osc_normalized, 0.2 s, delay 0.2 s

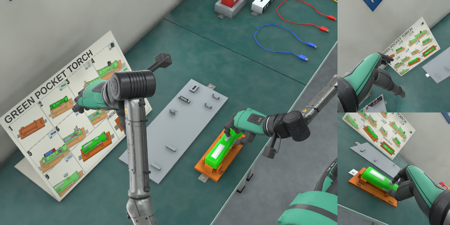R 405 -77 72, 28 4 -96, 95 13 28, 10, tips 15 29 124, 15 65 125, 7 44 74, -10 40 66, -22 39 60. L 544 257 375, 0 0 -100, -100 0 0, 96, tips 15 12 123, 21 -106 124, 4 -106 125, -12 -107 122, -28 -104 102. Camera 47 624 1157, 41 -47 -79, -75 -66 1

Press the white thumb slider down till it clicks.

[0.001, 0.005, 0.036, 0.000, 0.000, 0.000, 0.81, 0.000, 0.000, 0.000, 0.000, -0.006, 0.004, 0.000, 0.000, 0.000, 0.000, 0.000, 0.000, 0.000, 0.000, 0.000, 0.000, 0.000, 0.000, 0.000, 0.000, 0.000, -1.00, 0.000, 0.000, 0.000, 0.000, 0.000, 0.000, 0.000, 0.000, 0.000, 0.000, 0.000, 0.000, 0.000, 0.000, 0.000]
